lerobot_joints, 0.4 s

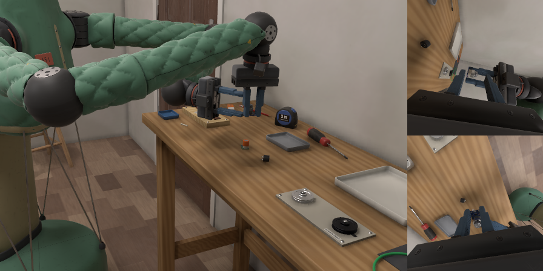R joints 87 34 -75 88 88 -102 -67, 869 -142 952, -2 3 -100, -86 -50 0, 21. L joints 89 24 -100 113 -7 -78 10, 829 -113 960, 98 -22 -1, 2 1 100, 44. Torso joints 523. Camera 1084 -1211 1288, -29 89 -35, 95 32 3
{"right_j1.pos": 86.8, "right_j2.pos": 33.9, "right_j3.pos": -74.7, "right_j4.pos": 87.9, "right_j5.pos": 88.1, "right_j6.pos": -102.3, "right_j7.pos": -66.6, "right_grip.pos": 19, "left_j1.pos": 88.5, "left_j2.pos": 23.6, "left_j3.pos": -100.0, "left_j4.pos": 113.4, "left_j5.pos": -7.3, "left_j6.pos": -77.9, "left_j7.pos": 10.3, "left_grip.pos": 40, "t1.pos": 523.2}

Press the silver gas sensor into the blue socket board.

{"right_j1.pos": 86.6, "right_j2.pos": 30.5, "right_j3.pos": -75.3, "right_j4.pos": 84.8, "right_j5.pos": 87.2, "right_j6.pos": -101.6, "right_j7.pos": -66.4, "right_grip.pos": 0, "left_j1.pos": 90.7, "left_j2.pos": 30.1, "left_j3.pos": -99.3, "left_j4.pos": 125.1, "left_j5.pos": -5.5, "left_j6.pos": -82.8, "left_j7.pos": 8.7, "left_grip.pos": 40, "t1.pos": 524.6}
